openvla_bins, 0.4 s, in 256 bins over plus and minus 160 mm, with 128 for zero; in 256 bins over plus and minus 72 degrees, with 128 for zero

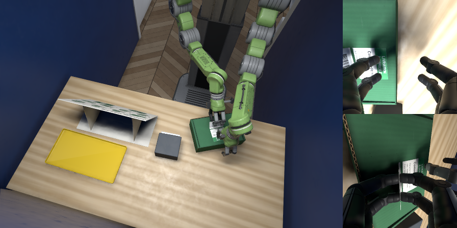R 239 52 1096, 10 88 46, 15 44 -88, 0, tips 18 -6 130, 18 6 130, -18 6 131, -18 -6 130. L 263 148 1035, -2 44 90, 18 89 -43, 70, tips 19 43 146, 18 -43 145, -18 -43 145, -18 44 145. Base. Camera 1101, 2 -43 -90

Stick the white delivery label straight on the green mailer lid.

128 128 128 128 128 128 0 128 128 128 128 128 128 128 128 128 128 128 128 125 129 146 128 128 128 142 128 128 128 128 128 128 128 128 128 128 128 128 128 128 128
